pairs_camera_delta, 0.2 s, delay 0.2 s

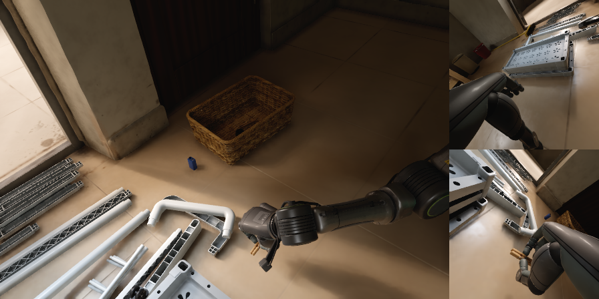R 95 253 900, 20 63 75, -72 -42 54, 1, tips 21 41 128, 22 67 130, 8 52 77, -12 49 70, -25 48 63. L 255 423 453, 10 71 69, 99 -11 -3, 114, tips 18 13 147, 25 -124 148, 5 -125 149, -15 -125 145, -33 -123 122. Camera 870, -10 -71 -69

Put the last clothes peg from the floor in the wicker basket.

R: position x=+1 y=-33 z=+12 rotation rx=+0.0 ry=-0.3 rz=-0.3 grip=-1 thumb thumb_x=+0 thumb_y=+2 thumb_z=+0 index index_x=+0 index_y=-2 index_z=-1 middle middle_x=+0 middle_y=+1 middle_z=+1 ring ring_x=+0 ring_y=+1 ring_z=+0 little little_x=+0 little_y=+0 little_z=+1 | L: position x=+0 y=+0 z=+0 rotation rx=+0.0 ry=+0.0 rz=+0.0
